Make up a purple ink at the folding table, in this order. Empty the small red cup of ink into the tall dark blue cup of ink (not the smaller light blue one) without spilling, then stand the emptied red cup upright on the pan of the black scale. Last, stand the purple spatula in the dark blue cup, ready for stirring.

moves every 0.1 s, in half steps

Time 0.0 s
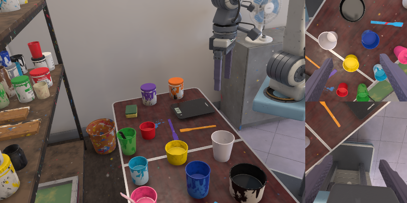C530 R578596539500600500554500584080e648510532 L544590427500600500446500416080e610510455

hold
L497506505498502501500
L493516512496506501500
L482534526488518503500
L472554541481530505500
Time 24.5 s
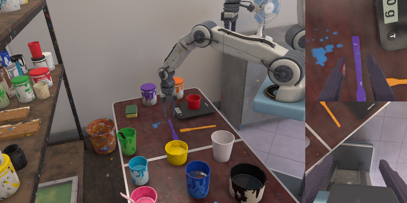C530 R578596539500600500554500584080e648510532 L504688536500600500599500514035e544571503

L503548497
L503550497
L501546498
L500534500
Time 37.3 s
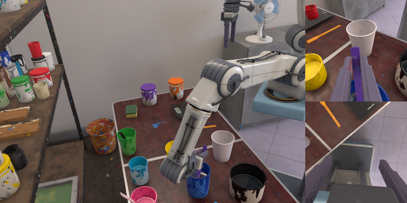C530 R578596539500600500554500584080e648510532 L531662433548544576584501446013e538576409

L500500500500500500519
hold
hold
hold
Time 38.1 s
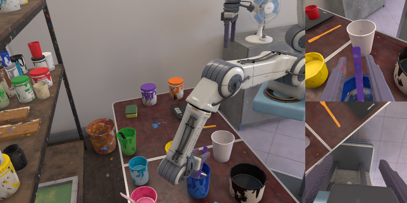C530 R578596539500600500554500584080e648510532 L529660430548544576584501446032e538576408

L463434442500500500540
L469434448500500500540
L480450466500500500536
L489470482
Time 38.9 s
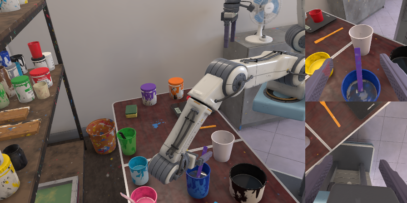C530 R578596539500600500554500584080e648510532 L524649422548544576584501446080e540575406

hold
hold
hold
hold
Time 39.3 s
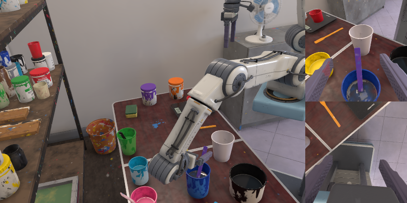C530 R578596539500600500554500584080e648510532 L524649422548544576584501446080e540575406

hold
hold
hold
hold
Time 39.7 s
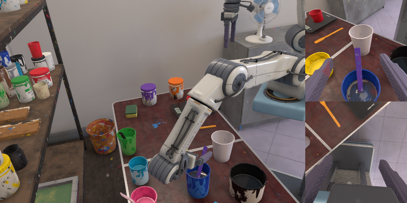C530 R578596539500600500554500584080e648510532 L524649422548544576584501446080e540575406

hold
hold
hold
hold
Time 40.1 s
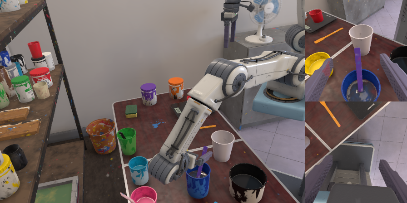C530 R578596539500600500554500584080e648510532 L524649422548544576584501446080e540575406

hold
hold
hold
hold
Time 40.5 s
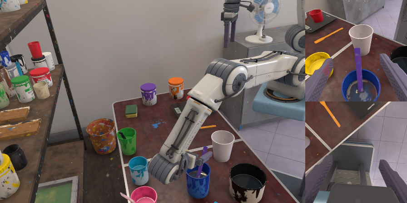C530 R578596539500600500554500584080e648510532 L524649422548544576584501446080e540575406

hold
hold
hold
hold
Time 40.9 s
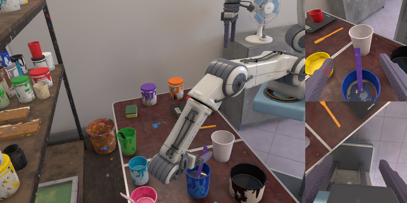C530 R578596539500600500554500584080e648510532 L524649422548544576584501446080e540575406

done
